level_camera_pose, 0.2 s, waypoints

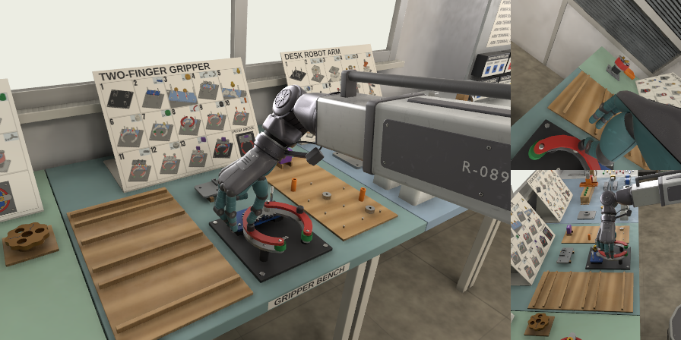R -6 429 589, -1 100 -1, -88 -1 -48, 24, tips 15 28 121, 24 68 123, 6 67 123, -9 31 79, -18 32 70. Base. Camera 510, 2 48 88, 100 -5 0
R498607397499600499412499452024t500500500i500500500m500500500r500500500l500500500 B500500500

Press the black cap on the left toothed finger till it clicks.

R498608397499600499412499452025t500499500r499500499l501500500
